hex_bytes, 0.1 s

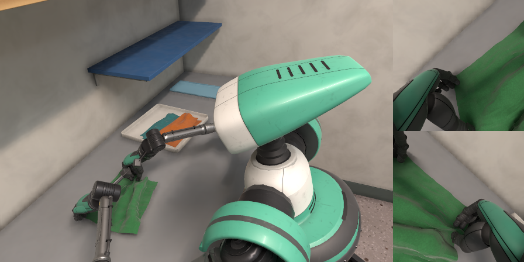R -272 745 790, -2 100 0, -94 -2 34, 12, tips 15 38 123, 21 63 125, 4 67 125, -12 60 122, -28 62 109. L -368 743 607, -4 100 3, 88 5 -46, 86, tips 15 7 123, 21 -94 126, 4 -94 125, -13 -95 122, -27 -92 108. Base. Camera 760, -3 56 83, 100 5 0

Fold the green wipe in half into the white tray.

800800800800800800DBF8008008008008008008008008008008008008008008007FC7FF8067DD8037FF131800800800800800800800800800800800800800800800800800800
